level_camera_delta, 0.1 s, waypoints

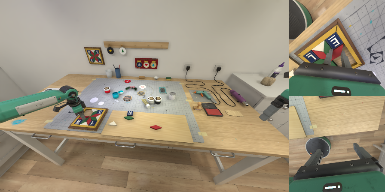R 536 300 250, 0 100 0, 100 0 -3, 110. L -433 530 448, 0 100 0, -63 0 78, 29. Base. Camera 563, 0 61 79, 100 0 0

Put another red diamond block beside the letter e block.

R500500500500500500500 L499500500499501500504 B500500500
